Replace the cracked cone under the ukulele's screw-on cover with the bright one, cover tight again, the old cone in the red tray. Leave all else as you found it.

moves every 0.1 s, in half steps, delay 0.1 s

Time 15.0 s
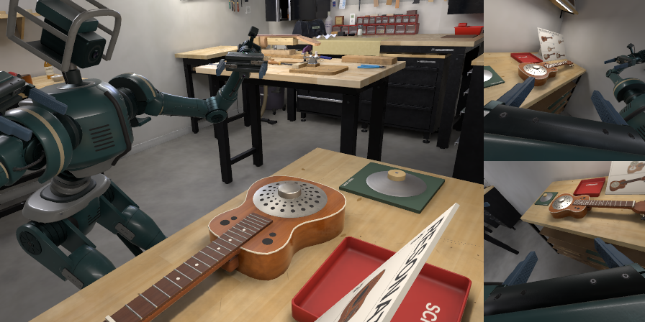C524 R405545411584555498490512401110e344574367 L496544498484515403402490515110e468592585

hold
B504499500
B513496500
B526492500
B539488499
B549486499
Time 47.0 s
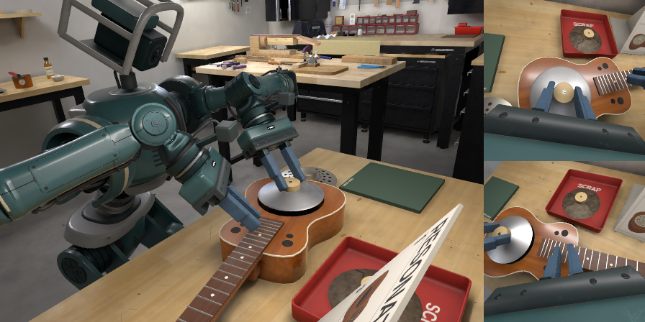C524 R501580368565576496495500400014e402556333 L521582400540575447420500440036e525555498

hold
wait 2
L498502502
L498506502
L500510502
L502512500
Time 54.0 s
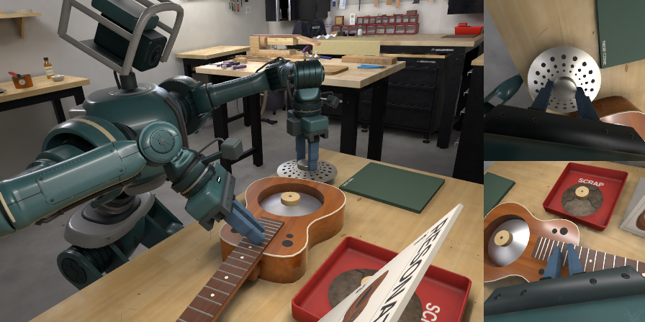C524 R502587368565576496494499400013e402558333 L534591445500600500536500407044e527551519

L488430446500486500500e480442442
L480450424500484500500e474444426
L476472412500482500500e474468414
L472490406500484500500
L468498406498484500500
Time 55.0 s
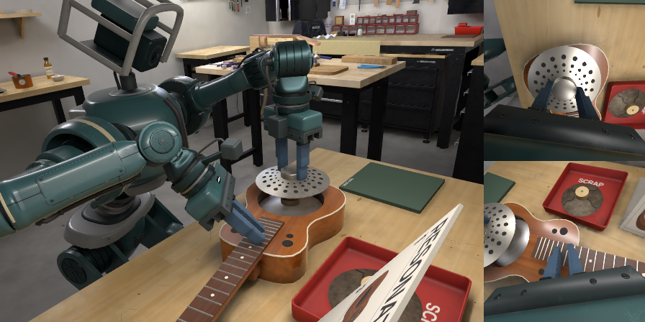C524 R502587368565576496494500400014e402558333 L520579405500600500559500419044e511539479

L496520486
L500512496
hold
hold
hold
hold
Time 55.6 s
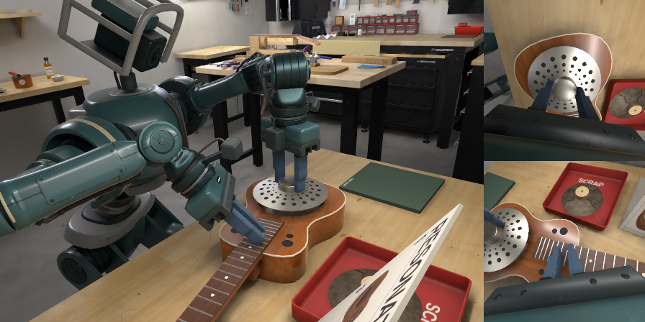C524 R502587368565576496494500400013e402558333 L519583402500600499560500420044e510541476

L502508502
L502514502502500500500
L502514500
L500512498
L500508500
L500506500500502500500
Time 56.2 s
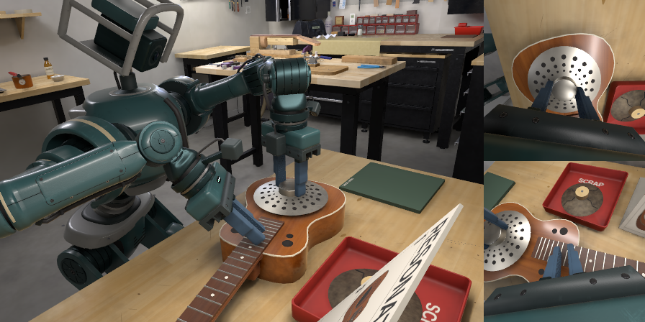C524 R502587368565576496494500400013e402558333 L519586402500600500560500420044e511543476

L500504500500510500500
L500504500500524500500
L500504500500548500500
L500504500500570500500
L500504500500590500500
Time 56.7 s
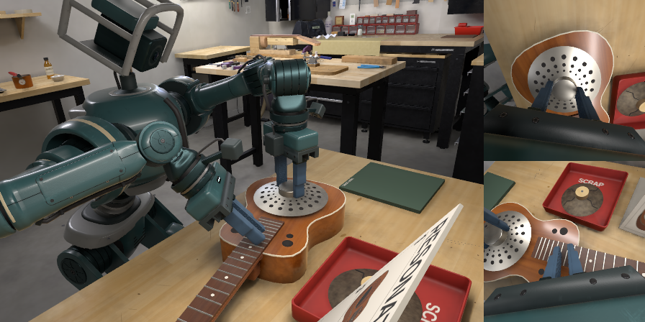C524 R502587368565576496494500400013e402558333 L519586402500600500544500410044e511543476

L500504500500600500500
L500504500500606500500
L500504500500610500500
L500504500500610500500
L500504500500610500500
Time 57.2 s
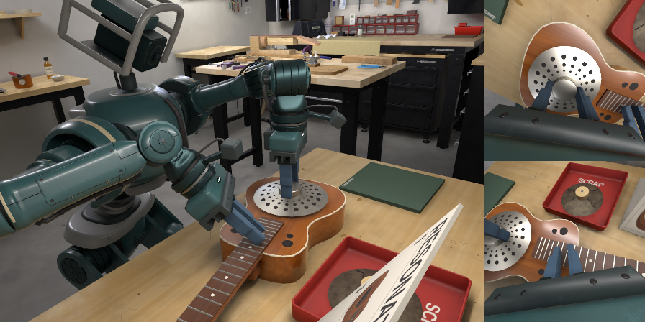C524 R502587368565576496494500400013e402558333 L519586402500600500457500410044e512545475

L500504500500610500500
L500504500500610500500
L500504500500610500500
L500504500500610500500
L500504500500608500500
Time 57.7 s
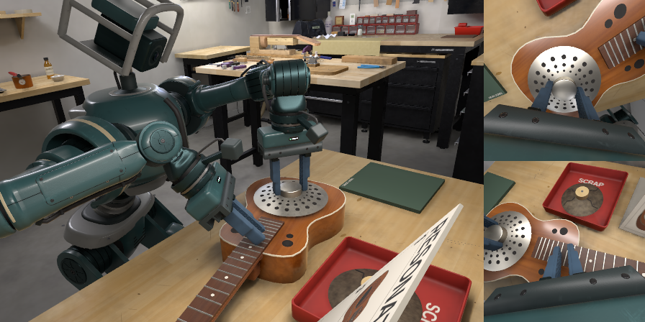C524 R502587368565576496494500400013e402558333 L519586402500600500401500488044e512547475

L500504500500610500500
L500504500500610500500
L500504500500610500500
L500504500500610500500e502498502
L500504500500608500500e500492504
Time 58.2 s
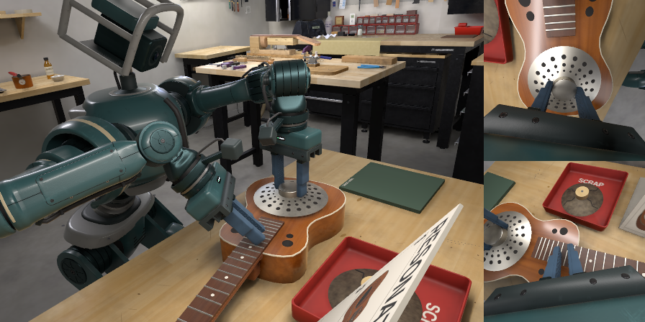C524 R502587368565576496494500400013e402558333 L519586402500600500436500577044e512548475

L500504500500608500500
L498504500500610500500
L498504500500610500500
L498504500500608502500
L500504500500610502500
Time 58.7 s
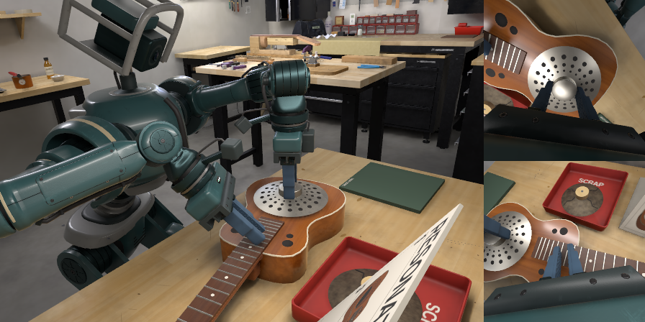C524 R502587368565576496494500400013e402558333 L519586402501600500530500595044e512548475

L500504500500606502500
L500504500500586500500
L500506500500562500510
L500506500500532502508
L500502500500512500500
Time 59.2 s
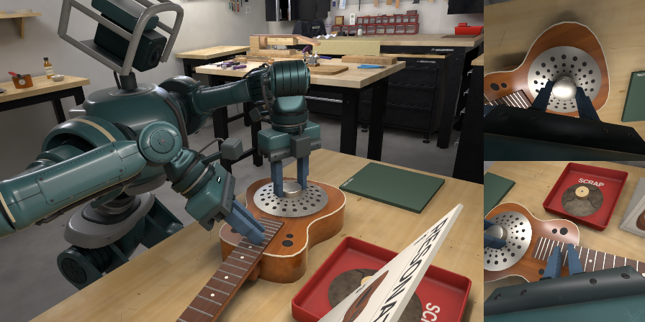C524 R502587368565576496494500400013e402558333 L519587402500600500591500542048e513549475

L500500500500502500500
L500500500
hold
hold
R500510500 L500498500500496500500
R502512500 L500496500500488500500
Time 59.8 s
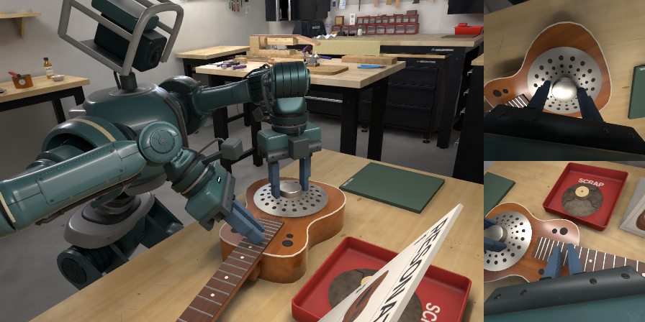C524 R502587368565576496494500400013e402558333 L519587402500600500593500538052e513549475

L502498498500464500500
L502500498500436500500
L502502500502414500500
L502500500502400500500
L502502498500394500500
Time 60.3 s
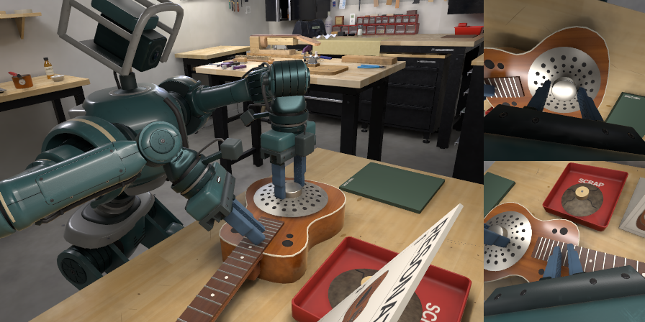C524 R502587368565576496494500400013e402558333 L519586402500600500561500579052e513548475

L500502498500392500500
L502502500500392502500
L502500500500392500500
L502500500500392500500
L500500500500394500500
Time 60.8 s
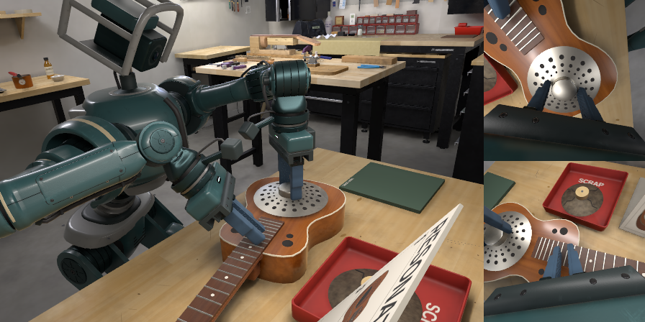C524 R503587368565576496494500400013e402558333 L519586402500600500467500594052e512547475

L502502500500392500500
L502502498500392500500
L502502498500394500500
L502502500500394500500
L502500500500392500500
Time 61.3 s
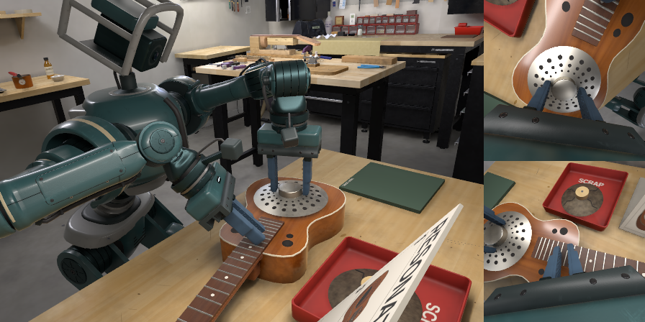C524 R503587368565576496494500400013e402558333 L519586402500600500403500523052e512545475

L502500500500392500500
L500502498500394500500
L502502500500392500500
L502500500500392502500
L502500500500394502500
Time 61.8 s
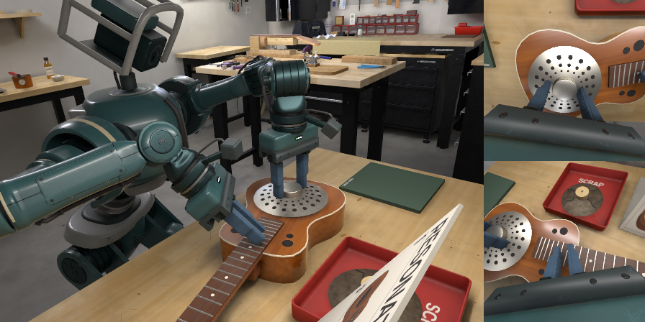C524 R503587368565576496494500400013e402558333 L519586403500600500428500431052e511543476

L502502498500394500500
L500502498502392500500
L500502500502392500500
L502500500500396500500
L504500500500420500500
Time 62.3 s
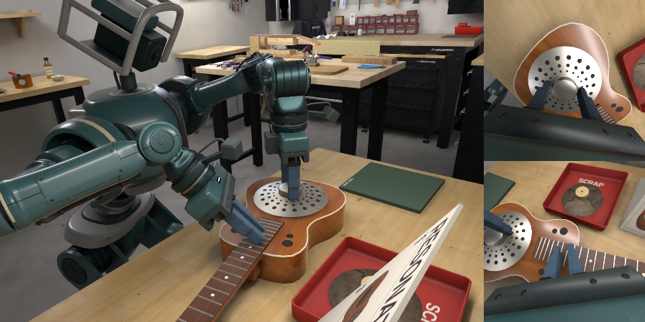C524 R503587368565576496494500400013e402558333 L519586403500600500517500402052e511541476

L502502498500444500482
L500502498500472500500
hold
hold
L500500500500504502500
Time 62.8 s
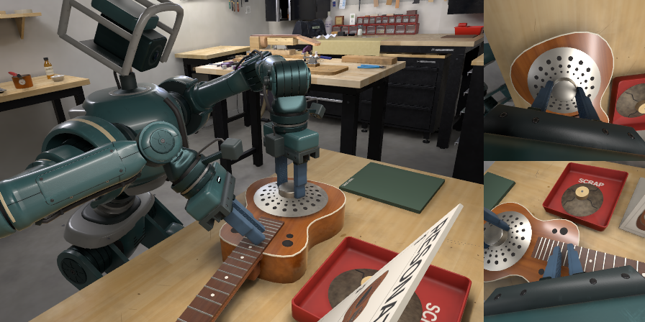C524 R503587368565576496494500400013e402558333 L519586402500600500551500414044e510540476

L500500500500526502500
L500500500500552500500
L500500500500578500500
L500500500500598500500
L500500500500606500500
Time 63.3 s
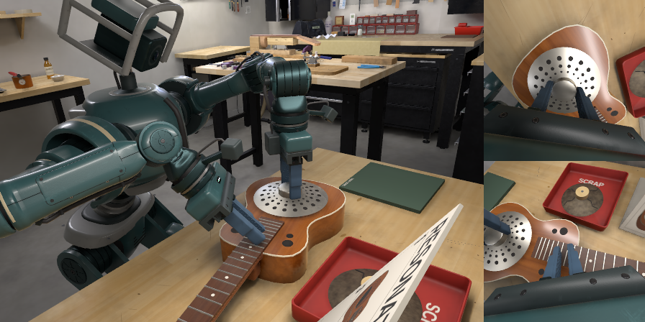C524 R503587368565576496495500400013e402558333 L519586402500600500509500400044e511541476

L500500500500608500500
L500500500500608500500
L502500500500606500500
L502500502500608500500
L502500502500608500500
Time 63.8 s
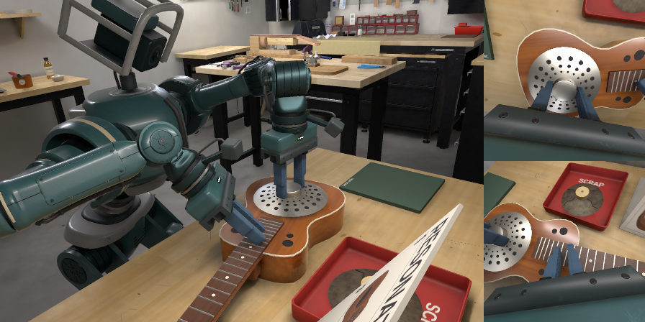C524 R503587368565576496495500400014e402558333 L519586402500600500422500437044e511543476

L502500502500608500500
L502500502500606500500
L502500502500608500500
L504500502500608500500
L504500502500606500500
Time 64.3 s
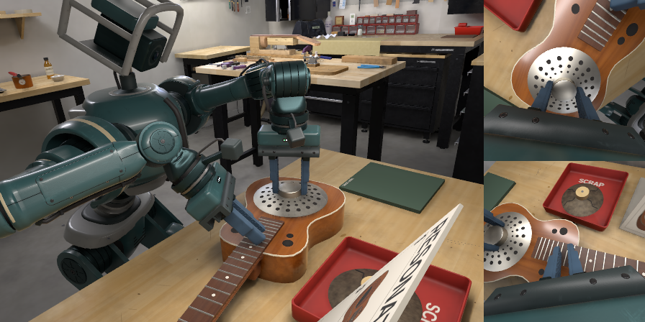C524 R503587368565576496495500400014e402558333 L519587402500600500405500531044e512546475

L504502502500606500500
L504506502500606500500
L504512502500606500500
L506516502500606500500
L506522500500608500500
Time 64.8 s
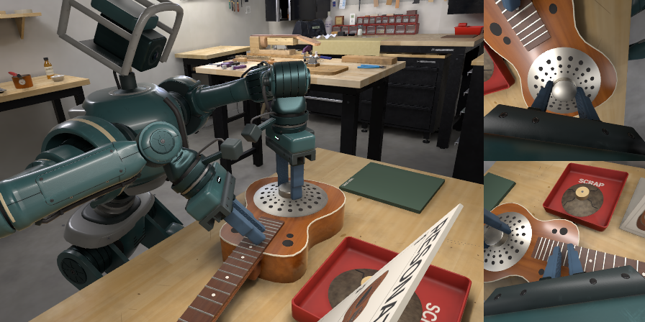C524 R503587368565575496495500400014e402558333 L519587402499600500473500596044e512548475

L506522500500608500500
L506522500500604500500
L506522500500592500500
L506522498500578500500
L506522498500562500500
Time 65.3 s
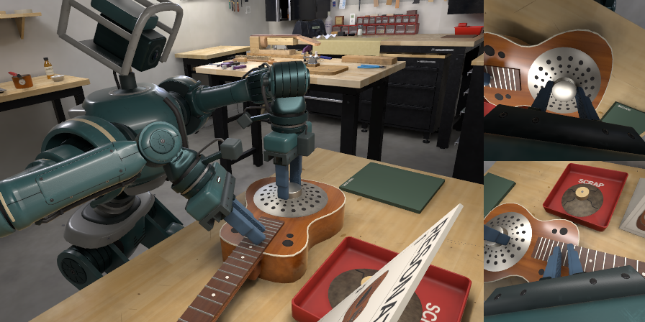C524 R503587368566575496494499400013e402558333 L519587403500600500559500581044e513549475

L504522498500552500500
L504522498500540500500
L504522498502532500500
L504520498502520500500
L504520498
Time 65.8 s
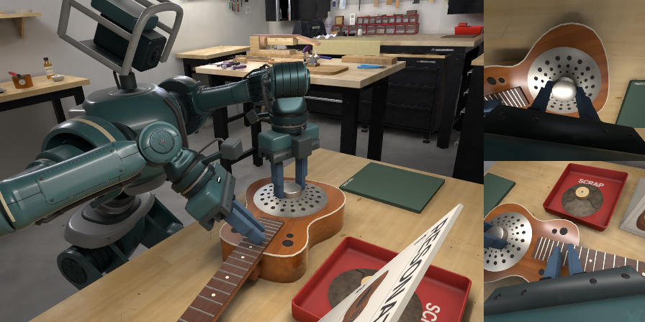C524 R503587368566575496494499400013e402558333 L519587403500600499584500554045e513550475

hold
hold
R500486500500500502506 L502514498
R498460500502500502540 L502508500
R488434502502500498540 L502504500500508500500
R474428508502498496540 L500502500500510500500
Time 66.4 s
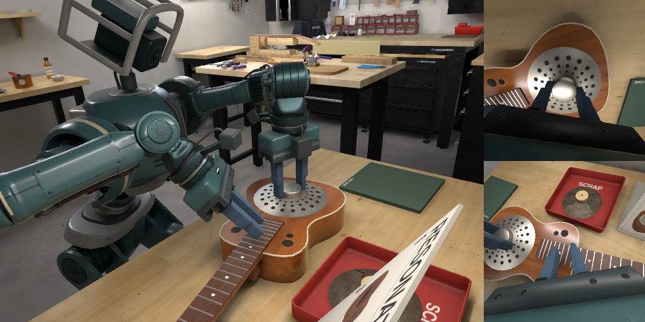C524 R502581368565576497494500400027e403556333 L519587403500600500585500553044e513550475

R466434512502498496540 L498502500500512500500
R468450510502500498540 L498502500500516500500
R476466508502500498536 L498502502500518500500
R484480506 L498502502500518500500
L498502500500514500500
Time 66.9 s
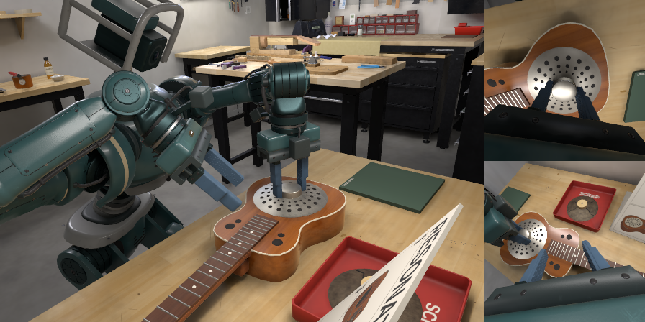C524 R494567371568574498495502400072e400557334 L519587403500600500591500542044e513550475

R498498500 L498502500500512500500
hold
L500502500502506500500
hold
hold
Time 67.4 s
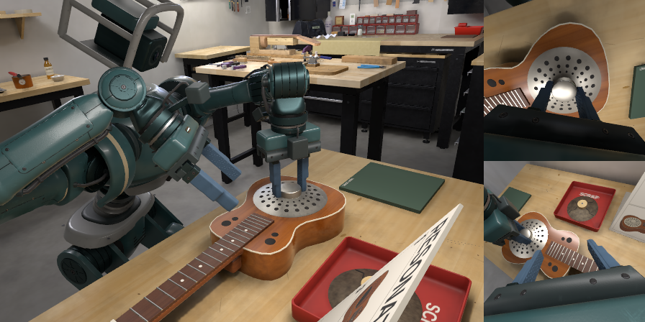C524 R494566371567574498495502400085e399557334 L519587403500600500593500536044e513550475

L500502500500502500510
hold
hold
hold
L500498500498502500507
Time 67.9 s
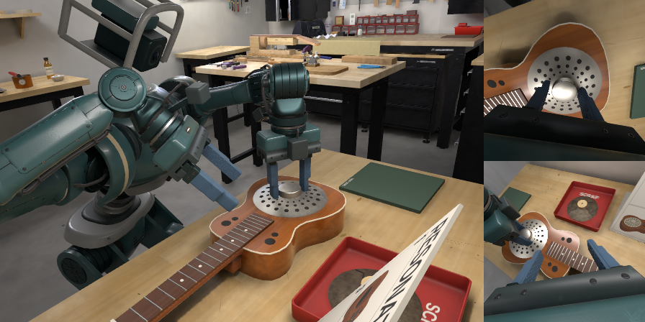C524 R494566371567574498495502400085e399557334 L519587403500600500594500535054e513550475

L500482502492502500500
L498462504484500500524
L490442516464502500500
L482430530448504502500
L480432540448502502500
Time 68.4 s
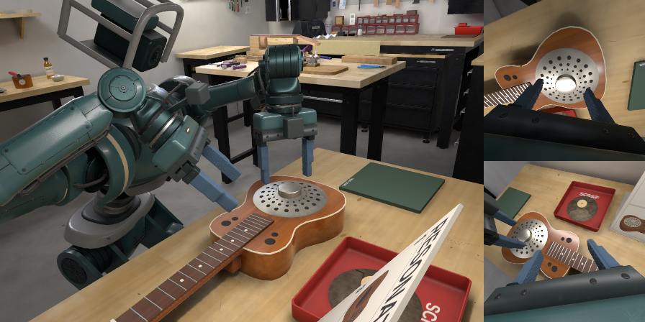C524 R494566371568574499495502400085e399557334 L517578405500598481594507533083e517548483

L478444538456502502500
L482464526472502500500
L488478518488502500500
L494490508496500502500
hold
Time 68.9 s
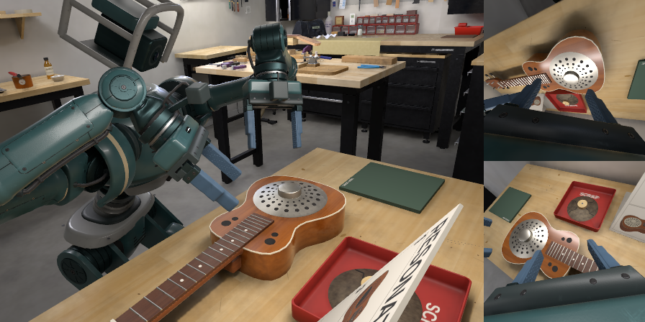C524 R494566371567574499495502400085e399557334 L513567412499589454595516528085e525550504

hold
hold
hold
hold
hold
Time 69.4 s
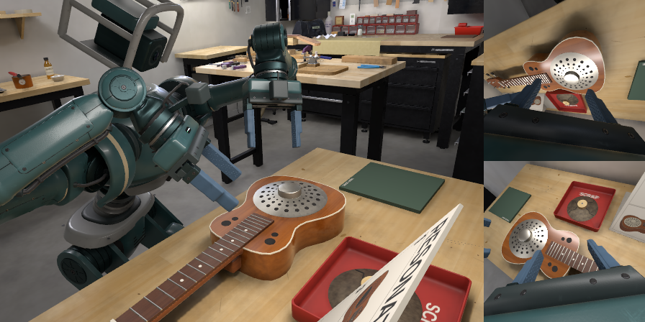C524 R494566371567574498495502400085e399557334 L513567412498589454594516528085e525550504

hold
hold
hold
hold
hold
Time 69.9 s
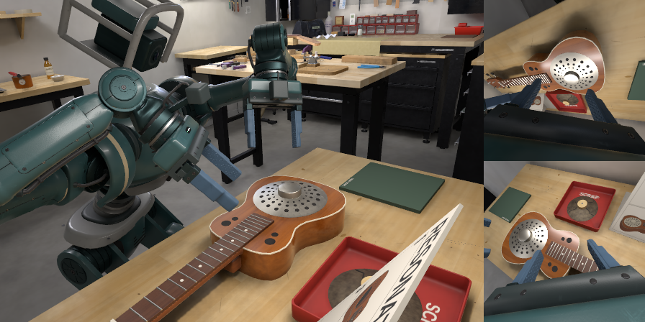C524 R494566371567574498495502400085e399557334 L513567412498589454594516528085e525551504

done
